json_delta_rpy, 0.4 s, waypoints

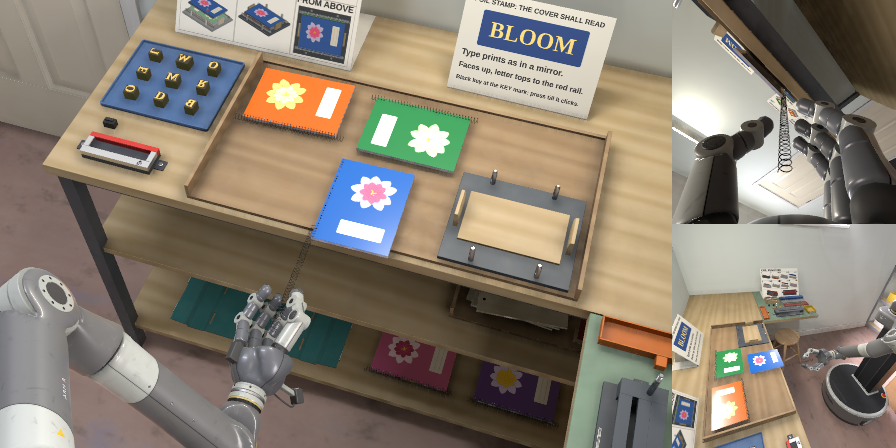R 663 -4 20, 100 3 0, -2 73 -68, 28, tips 0 -27 176, 30 24 178, 0 25 178, -30 25 178. Base. Camera -32 -344 1303, 56 19 -81, 32 -95 -1

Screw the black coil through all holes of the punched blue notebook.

{"arm": {"position": {"x": -0.5, "y": 0.7, "z": -0.2}, "rotation": {"roll": -47.3, "pitch": -1.0, "yaw": 0.2}, "thumb": {"thumb_x": 0.0, "thumb_y": -0.8, "thumb_z": 0.7}, "index": {"index_x": 0.0, "index_y": -0.3, "index_z": 0.0}, "middle": {"middle_x": 0.0, "middle_y": -0.1, "middle_z": 0.1}, "ring": {"ring_x": 0.0, "ring_y": 0.1, "ring_z": -0.1}}, "base": {"forward": -0.1, "left": 0.0, "turn_left": 0.0}}
